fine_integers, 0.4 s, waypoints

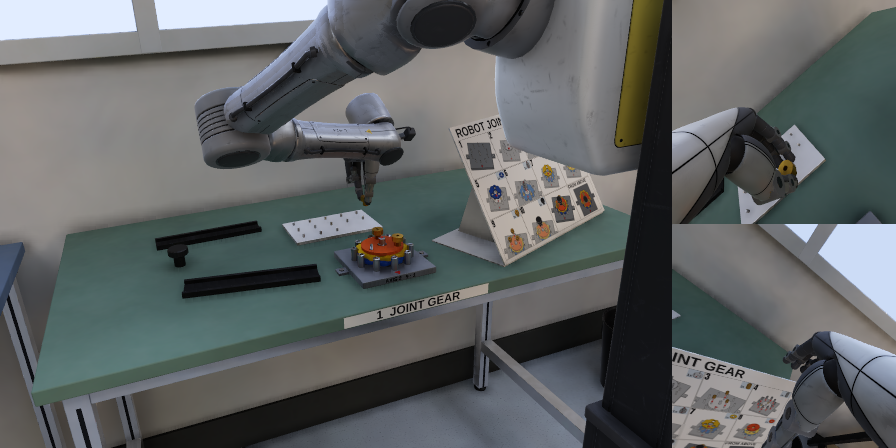R 559 -359 354, 0 0 -100, 100 0 0, 104, tips 9 -10 133, 25 112 135, 7 113 135, -11 113 131. L 652 91 101, 2 -1 -100, -99 15 -3, 15, tips 16 -34 134, 26 -65 136, 6 -66 135, -12 -46 60. Base. Camera -458 552 514, 88 -30 -37, -35 -94 -5
55931,-35873,35376,-22196,-22199,13,10370,876,-999,13307,2489,11227,13491,651,11269,13534,-1137,11310,13134,65159,9070,10096,-20387,23746,-380,1533,1586,-3401,13382,2586,-6488,13554,645,-6619,13482,-1156,-4623,6032,0,0,0

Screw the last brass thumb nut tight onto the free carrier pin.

55933,-35916,35341,-22208,-22206,12,10370,877,-993,13308,2491,11221,13493,655,11266,13535,-1140,11305,13136,54482,13305,10121,-25125,18645,-190,65,1680,-5268,12789,2398,-5512,13237,617,-5742,13100,-1162,-4627,6024,0,5,-1
